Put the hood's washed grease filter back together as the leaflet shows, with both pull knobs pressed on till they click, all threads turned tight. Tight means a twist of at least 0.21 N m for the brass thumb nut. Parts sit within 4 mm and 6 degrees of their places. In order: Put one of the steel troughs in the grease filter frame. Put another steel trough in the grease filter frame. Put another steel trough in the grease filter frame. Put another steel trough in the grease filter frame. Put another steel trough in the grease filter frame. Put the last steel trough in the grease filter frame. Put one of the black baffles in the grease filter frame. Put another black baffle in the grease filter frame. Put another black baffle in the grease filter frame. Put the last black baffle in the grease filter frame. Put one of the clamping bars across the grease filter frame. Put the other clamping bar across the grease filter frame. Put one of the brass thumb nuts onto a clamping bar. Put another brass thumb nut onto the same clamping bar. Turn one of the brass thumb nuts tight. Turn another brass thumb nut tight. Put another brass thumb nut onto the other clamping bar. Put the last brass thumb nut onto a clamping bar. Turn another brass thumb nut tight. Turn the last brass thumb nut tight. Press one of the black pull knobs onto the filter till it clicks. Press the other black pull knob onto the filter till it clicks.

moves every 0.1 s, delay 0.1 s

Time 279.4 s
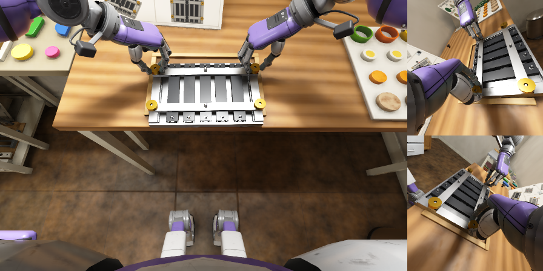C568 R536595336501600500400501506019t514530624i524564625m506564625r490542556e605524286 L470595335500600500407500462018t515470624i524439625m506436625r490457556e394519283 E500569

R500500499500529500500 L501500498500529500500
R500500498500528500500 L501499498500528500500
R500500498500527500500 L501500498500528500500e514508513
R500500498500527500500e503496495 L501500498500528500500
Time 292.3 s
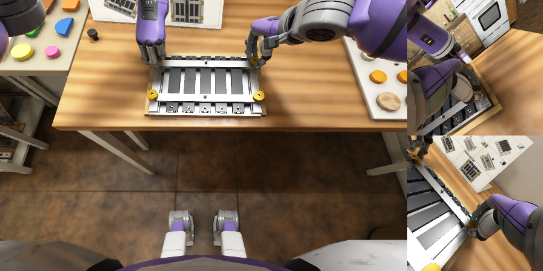C568 R536595342500600500467500594019t515528624i524562625m506561625r490543556e608527283 L470594343500600500511500599017t519469624i525437625m505437625r490457556e441529308 E500569

hold
R500499501
R499499499500502500500
R499499499500515500500
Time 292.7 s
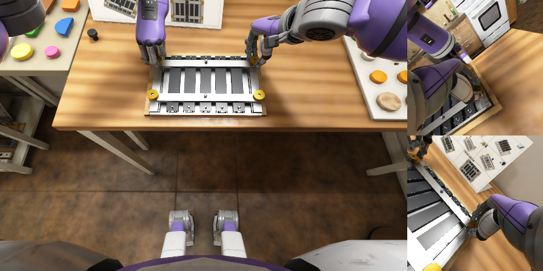C568 R536595342500600500467500595018t515528624i524562625m506561625r490543556e608527283 L470594343500600500511500599017t519469624i525437625m505437625r490457556e441529308 E500569

R499499499500529500500 L500500500
R499499500500536500500e482506517
R500499500500536500500t510531488m499483492
R501499500500533500500
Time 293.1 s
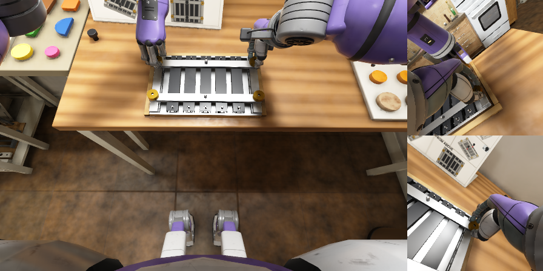C568 R536595342499600500509500600017t507530623i524560624m507564626r490543556e604530287 L470595343500600500511500599017t519469624i525437625m505437625r490457556e441529308 E500569

R501499500500528499500t517530488i497489496m498481491
R501499500500525499500e481503515
R503499500500521499500t514530488i498491497m497479490
R504499499500513499500
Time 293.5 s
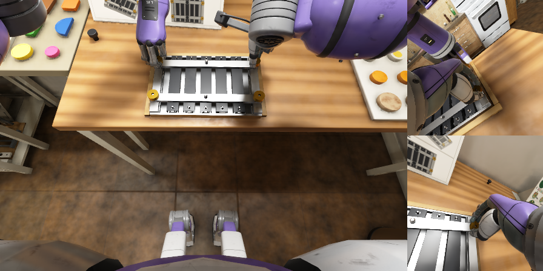C568 R535594342499600501546500589017t510530623i523558624m508566626r490543556e595532294 L470594343500600500511500599017t519469624i525438625m505437625r490457556e441529308 E500569

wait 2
Rt514530487
Rt511523492i498493497m501484493 Lt494480492i499509497m501512495
Rt504508498i499498499m500494498 Lt496493498i500503499m501504499
Rt500499500i500501500m500501500 Lt500501500i500499500m500499500
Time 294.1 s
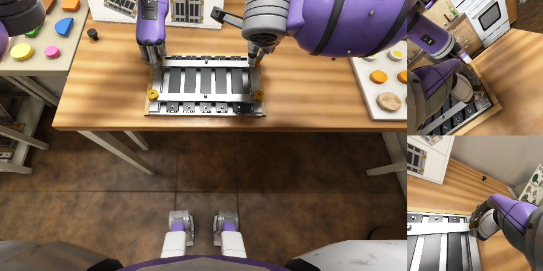C568 R536594342500600501553499585017t512530624i525559624m505565626r490543556e593533295 L470594343500600500511500599017t520469624i525438625m505437625r490457556e441529308 E500569

R502500500t500499500m499501500 Lt499501500i499498500m500498500
Rt500499500i499501500m500502500 Lt499502500i499498500m500498500
R502500499499500500500t500499500i499502500m500502500 Lt499502500i500498500m500498500
Rt501495500i500507500m500505500r500499502 Lt498506500i500494500m500495500r500501502
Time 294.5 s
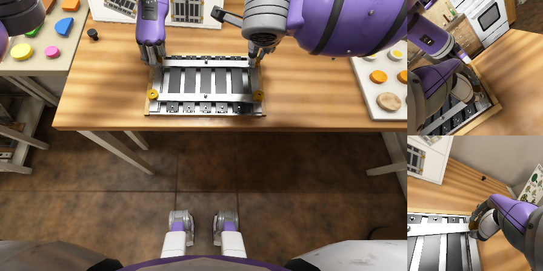C568 R536594342500600501553499585022t511527624i525561625m504567627r490543556e593533295 L470594343500600500512500599022t520472624i525435625m505434625r490457556e441529308 E500569

Rt503492500i500511500m501506499r500499505 Lt496508500i500493500m501492500r500501505
R500501500t503494500i499512500m501504499r500498507 Lt496506500i499494500m501494500r500501505
Rt503498500i499506500m501502499r500498506 Lm501498500r500501506
Ri499501500r500499505 Lt498500500r500501505
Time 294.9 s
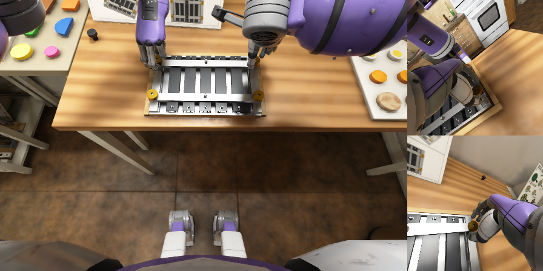C568 R536594342500600500553500585038t513521624i525573625m505572626r490541561e593533295 L470594343500600500512500599036t517479624i524428625m506427625r490458560e441529308 E500569

R500498500m501500500 L500497500r500501504
R500494500r500500502 L500494500e500493500
R500489500 L500490500r500500501
R500487500r500500501 L500487500r500500501
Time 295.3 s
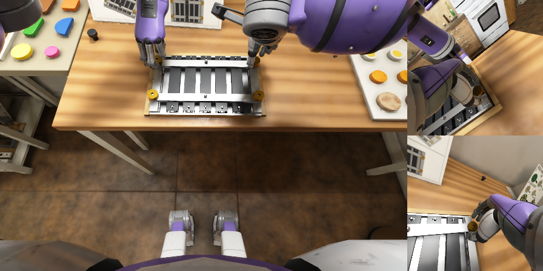C568 R536593342500600500553500585037t515521624i524573625m506573625r490540565e593533295 L470593343500600500512500599036t515479624i524428625m506428625r490460565e440528308 E500569

R500488500 L500487500
R500490500 L500490500
R500494500 L500495500
hold
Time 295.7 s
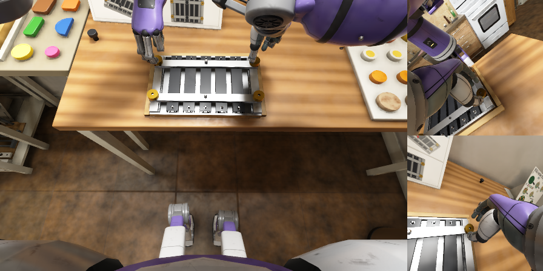C568 R536588342500600500553500585037t515521624i524573625m506573625r490540566e593530295 L470588343500600500512500599036t515479624i524428625m506428625r490460566e440525309 E500569

L500500500
R500500500
B501500500
B508504500
B519511500
B532519499
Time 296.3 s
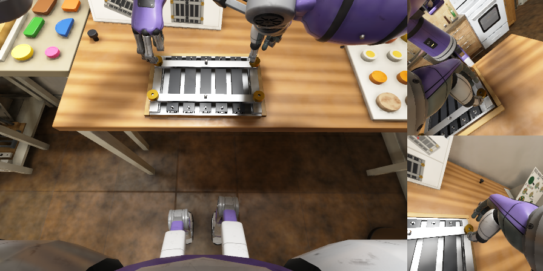C568 R536588342500600500553500585037t515521624i524573625m506573625r490540566e593530296 L470587344500600500512500599036t515479624i524428625m506428625r490460566e439525309 E500569

B542524499
B548527500
B548527500
B544525499
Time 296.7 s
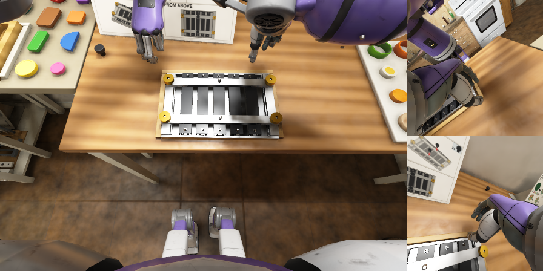C568 R536588342500600500553500585037t515521624i524573625m506573625r490540566e594530295 L470588343500600500512500599036t515479624i524428625m506428625r490460566e440525308 E500569

B537521499
B526515500
B512507500
hold
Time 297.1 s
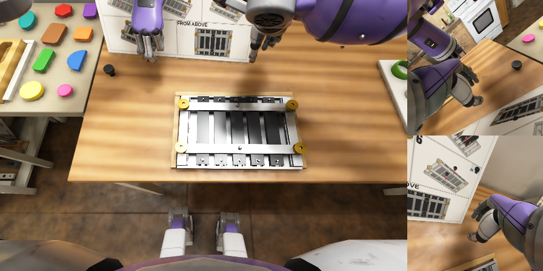C569 R536588342500600500553500585037t515521624i524573625m506573625r490540566e594530294 L470588343500600500512500599036t515479624i524428625m506428625r490460566e440525307 E500569

hold
hold
hold
hold
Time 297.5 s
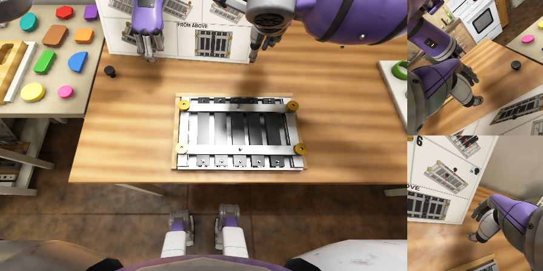C568 R536588342500600500553500585037t515521624i524573625m506573625r490540566e593530296 L470588343500600500512500599036t515479624i524428625m506428625r490460566e439525309 E500569

hold
hold
Rt500499501m500501500 L498496500500499500500t500501500i500499500m500499500
L495493500500496500500
